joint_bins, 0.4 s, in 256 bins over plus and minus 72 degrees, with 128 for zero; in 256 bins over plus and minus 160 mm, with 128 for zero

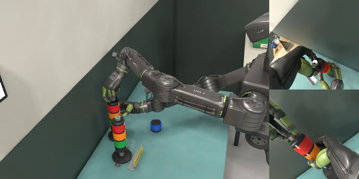R joints 58 -9 -69 47 -27 -20 162, 664 218 937, 34 92 -20, 94 -34 0, 50, tips 15 14 124, 20 78 125, 3 80 125, -12 79 121, -28 88 110. L joints 99 12 -93 44 60 -101 95, 664 219 1043, 0 0 -100, -37 -93 0, 28, tips 15 -25 124, 24 -68 125, 6 -69 125, -10 -40 66, -21 -39 59. Torso joints 402. Base. Camera -76 1110 1798, 48 -70 -53, -85 -53 -6

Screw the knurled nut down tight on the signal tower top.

128 128 128 128 128 128 128 93 128 128 128 128 128 128 128 128 128 128 128 128 128 128 128 128 138 130 145 127 136 117 56 128 129 128 128 131 128 128 132 128 128 128 128 128 128 128 128 128 128 128
